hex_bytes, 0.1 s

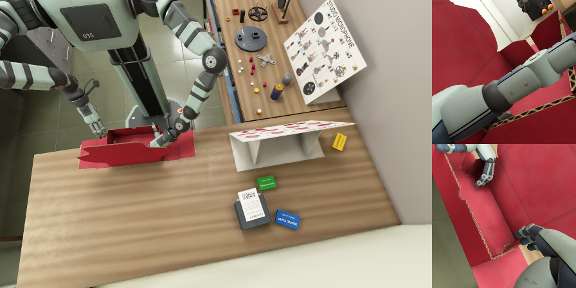R -489 850 435, -3 100 9, 46 10 -88, 81, tips 13 -31 89, 18 110 89, 3 111 91, -11 111 88. L -274 940 342, -40 92 -5, 68 33 65, 44, tips 100 4 37, 18 -52 105, 3 -52 105, -11 -53 102. Base. Camera 1754, 1 93 36, 100 -2 0

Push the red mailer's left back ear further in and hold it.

7A07E88067DB7F7796000800800800800800800800800800800800800800800800800800800681800800800800800800800800800800800800800800800
